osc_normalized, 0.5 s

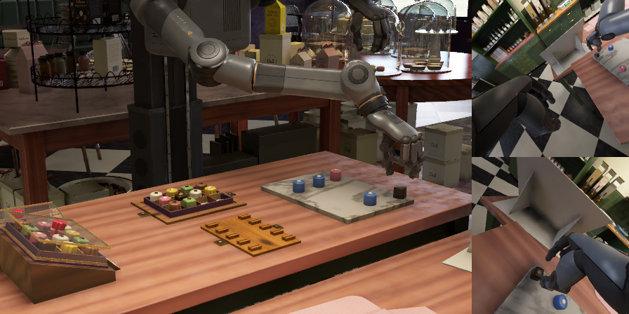R 762 -81 74, 2 0 -100, 100 3 2, 19, tips 17 22 124, 26 71 125, 6 44 75, -13 40 67. L 451 244 291, 0 0 -100, -100 0 0, 32, tips 17 -23 124, 26 -71 125, 6 -71 124, -15 -72 121. Camera 1509 -1359 506, -67 69 -27, 72 70 -1

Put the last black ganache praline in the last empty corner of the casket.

[0.007, -0.002, -0.134, -0.001, 0.001, -0.023, 0.60, 0.000, 0.000, 0.000, 0.000, 0.000, 0.000, 0.000, 0.000, 0.000, 0.000, 0.000, 0.000, -0.001, 0.001, 0.000, 0.000, 0.000, 0.001, 0.34, 0.000, 0.000, 0.000, 0.000, 0.000, 0.000, 0.000, 0.000, 0.000, 0.000, 0.000, 0.000]
